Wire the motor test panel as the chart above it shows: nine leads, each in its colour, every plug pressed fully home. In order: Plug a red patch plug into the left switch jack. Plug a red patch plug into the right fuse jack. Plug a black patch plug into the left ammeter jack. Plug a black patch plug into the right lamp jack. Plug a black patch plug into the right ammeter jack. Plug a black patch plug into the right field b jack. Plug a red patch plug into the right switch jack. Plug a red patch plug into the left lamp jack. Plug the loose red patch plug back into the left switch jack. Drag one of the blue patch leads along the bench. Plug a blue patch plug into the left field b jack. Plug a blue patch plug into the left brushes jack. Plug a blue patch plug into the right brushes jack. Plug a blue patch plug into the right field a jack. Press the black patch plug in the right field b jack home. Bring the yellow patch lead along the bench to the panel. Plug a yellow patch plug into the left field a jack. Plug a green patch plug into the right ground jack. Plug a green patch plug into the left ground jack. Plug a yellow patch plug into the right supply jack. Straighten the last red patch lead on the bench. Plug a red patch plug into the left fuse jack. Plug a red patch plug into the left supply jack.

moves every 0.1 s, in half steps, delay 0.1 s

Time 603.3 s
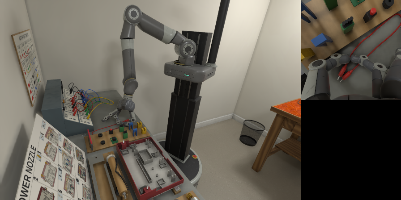C526 R465651468487594467401492515000t500486657i530625657m500508661r470625657e473490511

Rt500504500
Rt500501500i500499501m500496498r500499501
Rt500503498i500495504m500492495r500496503
Rt500505497i500493506m500489493r500493506
R501504502i500493506m500488493r500493506
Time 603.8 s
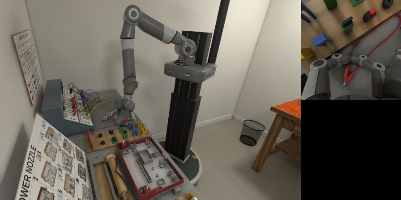C526 R464651468487594467401491515000t500487658i530624658m500506661r470624658e473490511

R501496502i500492506r500492506
R501488502500502500500i500492506r500492506
R503478501500510500500i500492506m500490494r500492506
R505474502500520500500t500503498i500492505m500493495r500492505
R507472505500528500500i500492505m500493496r500492505
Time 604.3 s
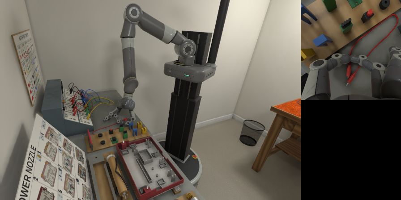C526 R465649468486594468402492518000t500487658i530612667m500506661r470613667e474487511

R511472508500532500500t500504498i500492505m500492495r500493504
R511474512500534500500i500492505m500491495r500492504
R513478516500534500500t500505497i500493504m500490494r500493504
R508486512500520500500m500489493r500493503
R502496504501506502500t500506497r500494503
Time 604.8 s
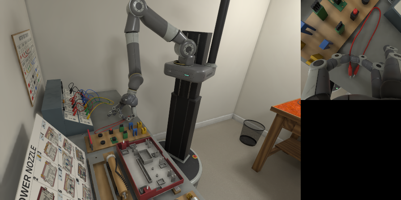C526 R467641471477594473412492547000t500487658i530601674m500506661r470601673e480479506

Ri500498501m500490494
Rt500504498i500498501m500493495r500497501
Rt500503498i500500499m500494496r500501499
Ri500502499r500504498
Ri500503498r500506497
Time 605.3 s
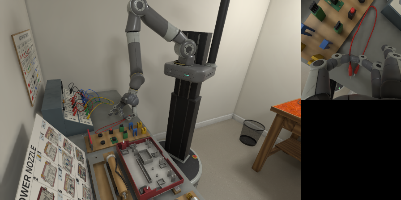C526 R467641471476594474413491549000t500487658i530597676m500506661r470595676e480479505

Ri500504498r500505498
R502498504500504500500r500504498
R505494518500518500500
R507490530500532500500
R504490538500536500500t500504498m500493495
